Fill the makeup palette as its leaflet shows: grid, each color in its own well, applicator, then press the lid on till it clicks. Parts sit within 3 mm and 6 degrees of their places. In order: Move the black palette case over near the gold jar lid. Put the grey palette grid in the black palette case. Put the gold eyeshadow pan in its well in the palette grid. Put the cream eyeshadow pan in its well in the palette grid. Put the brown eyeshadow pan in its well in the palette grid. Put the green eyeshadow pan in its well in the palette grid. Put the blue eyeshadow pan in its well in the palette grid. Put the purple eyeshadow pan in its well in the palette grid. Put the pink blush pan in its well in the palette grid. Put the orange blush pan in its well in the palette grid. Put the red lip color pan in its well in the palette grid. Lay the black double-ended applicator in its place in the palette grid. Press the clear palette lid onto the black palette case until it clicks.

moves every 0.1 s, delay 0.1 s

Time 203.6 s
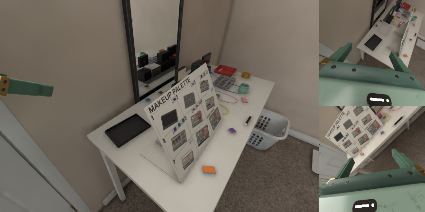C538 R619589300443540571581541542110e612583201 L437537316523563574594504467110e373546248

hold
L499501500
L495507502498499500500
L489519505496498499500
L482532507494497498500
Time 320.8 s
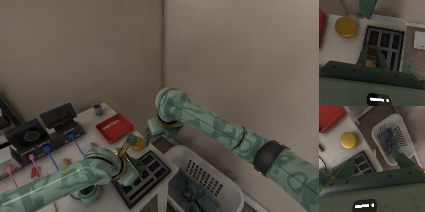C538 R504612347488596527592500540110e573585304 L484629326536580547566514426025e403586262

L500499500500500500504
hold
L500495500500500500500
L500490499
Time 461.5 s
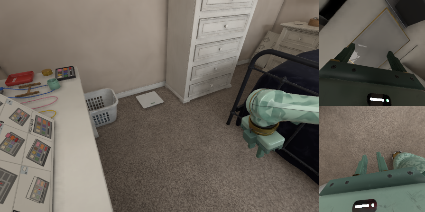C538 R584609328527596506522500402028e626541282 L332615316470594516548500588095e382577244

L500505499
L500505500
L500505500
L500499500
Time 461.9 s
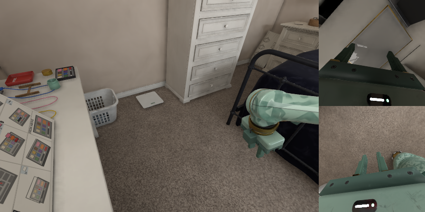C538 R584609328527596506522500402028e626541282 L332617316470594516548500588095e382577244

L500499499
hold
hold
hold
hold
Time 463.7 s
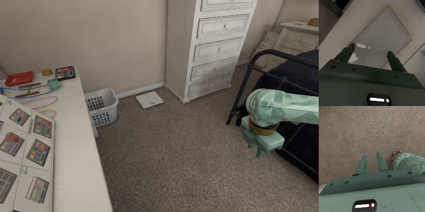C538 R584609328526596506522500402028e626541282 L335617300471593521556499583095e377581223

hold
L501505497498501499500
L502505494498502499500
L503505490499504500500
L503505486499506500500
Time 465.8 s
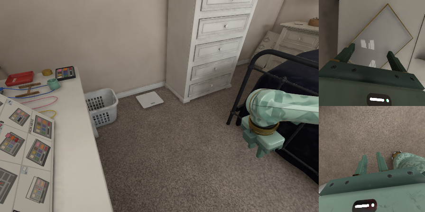C538 R584609328526596506522500402028e626541282 L346617265487594533592499539095e382581183

L505504489499506499500
L503504492499504499500
L502504494499502499500
hold
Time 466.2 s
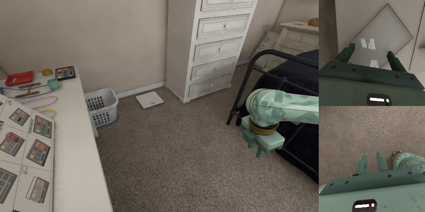C538 R584609328527596506522500402028e626541282 L348617261490594533595499531095e384582180

hold
hold
L500495500499499499500
L501490501499496499500
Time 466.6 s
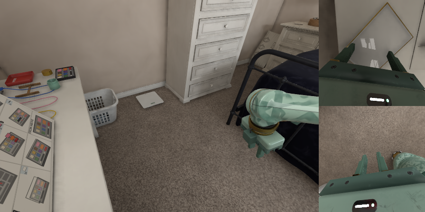C538 R584609328527596506522500402028e626541282 L348617261490594533595499531095e385582179

L500490503500488500500
L500494503500480500500
L499496504499476500500
L499497504499476501500
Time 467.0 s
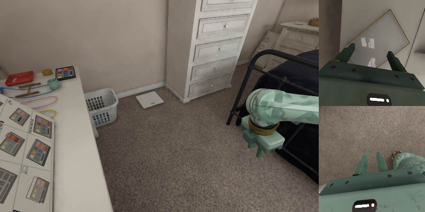C538 R584609328527596506522500402028e626541282 L348613262485594531589499546095e382579179

L499497504500482501500
L500498502500488500500
L500499501500493500500
hold
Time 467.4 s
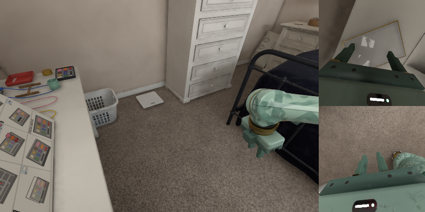C538 R584609328527596506522500402028e626541282 L348613263477594524572500569095e379575181

hold
hold
hold
L498500500 B499498500
L497500501 B499497501
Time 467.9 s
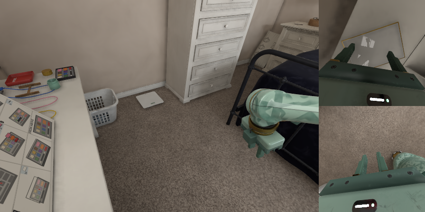C538 R584609328527596506522500402028e626541282 L348613263476594524571500571095e379574182

L496499501500501500500 B498495501
L493500502 B498493501
L492499503 B497492502
L491499503 B496490503
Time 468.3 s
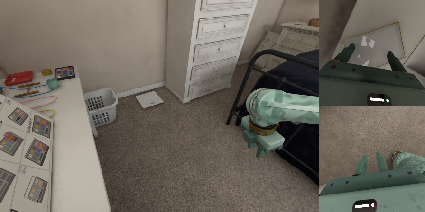C538 R584609328527596506522500402028e626541282 L346613264477594524571500570095e378574183

L490499503 B496489503
L489499504e497500507 B496488503
L488500505500501500500 B495487503
L487500505 B495486503
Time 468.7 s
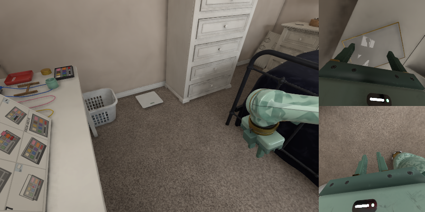C538 R584609328527596506522500402028e626541282 L342613266477594524571500570095e376573185

L487499504 B495485503
L486499505 B494485503
L486499505500501500500 B494485503
L485499505 B494484504
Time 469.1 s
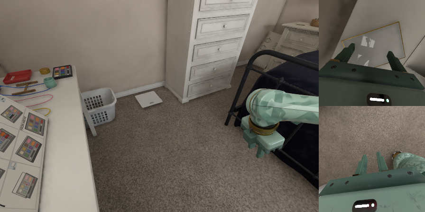C538 R584609328527596506522500402028e626541282 L336613268477594524572500569095e374571188

L486500506 B495484504
L487499506 B495485503
L487499505500501501500 B495486503
L487499504 B495487503
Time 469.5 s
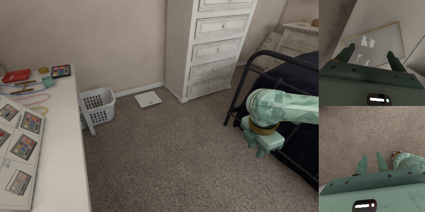C538 R584609328527596506522500402028e626541282 L330613271478594524573500569095e372568192

L488499504 B495487503
L489500504 B496488503
L491499503501501500500 B496490502
L492500503 B497491502
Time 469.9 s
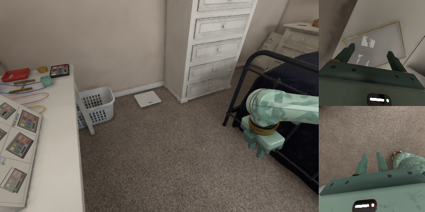C538 R584609328527596506522500402028e626541282 L324612273477594524573500568095e370566196

L493500502 B497492502
L495499502 B498494501
L497499501 B499496501
L497500501 B499498501
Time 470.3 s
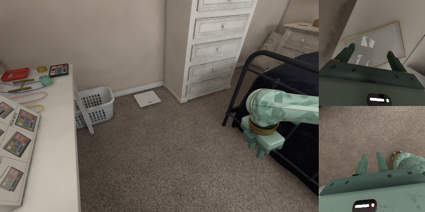C538 R584609328527596506522500402028e626541282 L322612274478594525574500567095e369565198

L498500502
L500499503 B500500501
L501499504500501500500 B500500502
L503500505 B500501504
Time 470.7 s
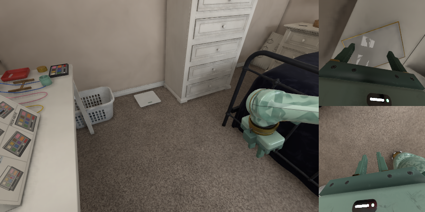C538 R584609328527596506522500402028e626541282 L321613275478594525574500567095e369565199

L504499506500501500500 B501501505
L505500508500502500500 B501501507
L506500511 B501502508
L508500512500502500500 B501502509
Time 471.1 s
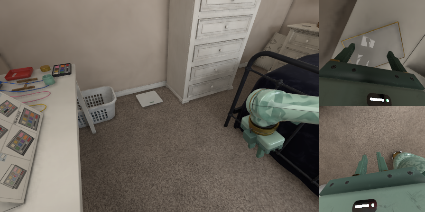C538 R584609328527596506522500402028e626541282 L323613278478594525575500566095e369564200

L508499513500502500500 B501502511
L510499515500502500500 B501503512
L511500517500503500500 B501503513
L512501518500503500500 B501503514
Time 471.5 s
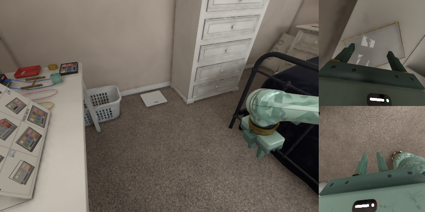C538 R584609328527596506522500402028e626541282 L326612284479594525577500564095e369566204

L513499519501503500500 B501503516
L514499521501504500500 B501503517
L515500522500504500500 B501503518
L517500523500504500500 B501504519
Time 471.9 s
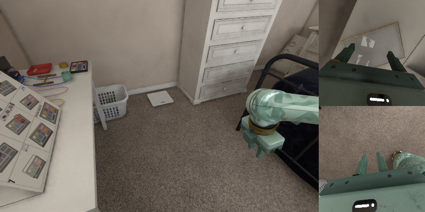C538 R584609328527596506522500402028e626541282 L332613292480594527580500559095e370569211

L518499523500504500500 B502504520
L519499523500504500500 B502504520
L520500525500504500500 B502504521
L521500525501505500500 B501504522
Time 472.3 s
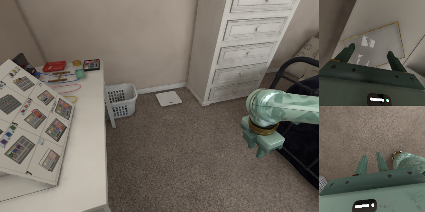C538 R584609328527596506522500402028e626541282 L340613302482594527584501555095e372573219

L522500526501505499500 B501505523
L523499526500505500500 B502505523
L524499526500504500500 B502505523
L525500526500505500500 B502505524
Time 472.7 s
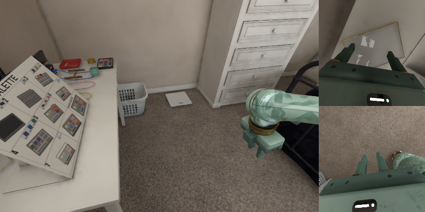C538 R584609328527596506522500402028e626541282 L349613313484594529588500548095e375576229

L526499525500505500500 B502505525
L526499525500505500500 B502505525
L527499525501505500500 B502505525
L528499525501505500500 B502505525
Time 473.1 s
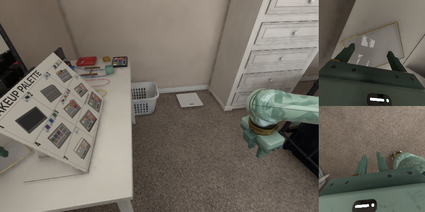C538 R584609328527596506522500402028e626541282 L360613324486594530591500542095e379577238

L528499524500505500500 B502505525
L529500524500505500500 B502505525
L529500523500505500500e517504522 B502505525
L529499522501505500500 B502504525
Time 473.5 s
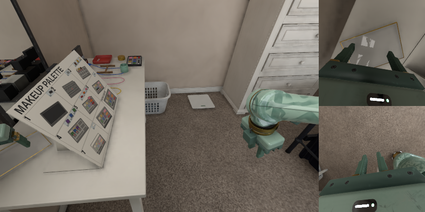C538 R584609328527596506522500402028e626541282 L373613335488594531594500535095e385578248

L530499521501505500500 B502504524
L530499521500505500500 B502505524
L529500520500505500500 B501505524
L528499518500505500500 B501505523
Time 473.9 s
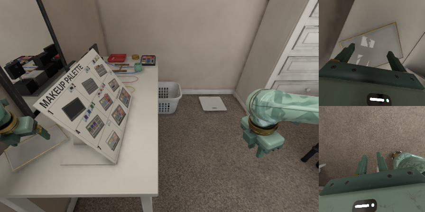C538 R584609328527596506522500402028e626541282 L385613344491594532596500528095e392579257

L528498517500505500500 B502504522
L528499517501504500500 B502504521
L527500516501504500500 B502504521
L525499514500504500500 B502504520
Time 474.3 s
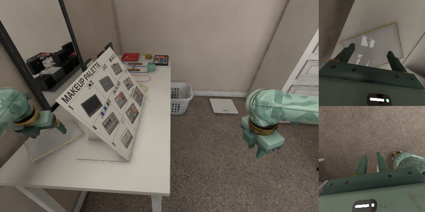C538 R584609328527596506522500402028e626541282 L398613352493594532598500521095e399578264

L524499512500504500500 B501504519
L525499512500504500500 B501504518
L523499511500503500500 B501503517
L521499510500503500500 B501503516
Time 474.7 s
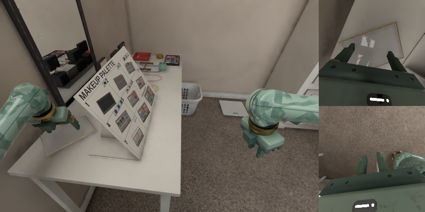C538 R584609328527596506522500402028e626541282 L409613358495594533599500515095e405577269

L520499509501503500500 B501503515
L518499508501503500500 B501503514
L516499507500503500500 B501503513
L515499507 B501502511
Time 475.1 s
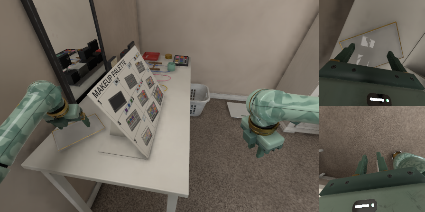C538 R584609328527596506522500402028e626541282 L417613362496594533599500511095e410576273

L513499506500502500500 B501502510
L512500504 B501502508
L510500503500502500500 B501501507
L508499503 B501501506
